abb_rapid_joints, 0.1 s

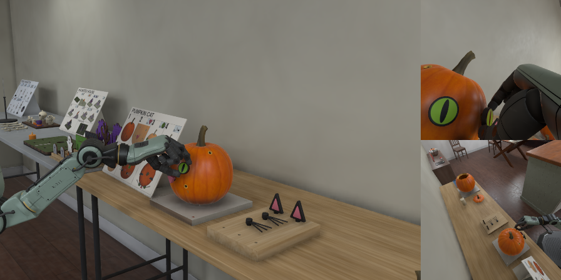R joints 1 -1 130 9 -45 4, 650 48 911, 73 19 -65, 68 -9 73, 16, tips 19 33 148, 20 82 149, 8 54 76, -14 52 67. Torso joints 473. Base. Camera 661 -1172 1244, 6 98 -20, 100 -6 1
MoveAbsJ [0.8,-0.7,130.0,9.4,-44.5,4.1], vmax, fine, tool0;
g_MoveTo 16.4;
Set_thumb [18.8,32.9,148.5];
Set_index [20.0,82.3,149.5];
Set_middle [8.2,54.5,76.0];
Set_ring [-13.8,51.6,66.9];
Set_torso [473.2];
Set_base [0.0,0.0,0.0];

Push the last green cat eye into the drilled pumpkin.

MoveAbsJ [1.2,-0.8,130.2,10.0,-44.7,3.7], vmax, fine, tool0;
g_MoveTo 1.4;
Set_thumb [20.4,45.4,145.7];
Set_index [21.9,70.0,146.5];
Set_middle [8.3,53.6,76.6];
Set_ring [-13.8,51.7,66.9];
Set_base [-0.2,0.0,0.0];
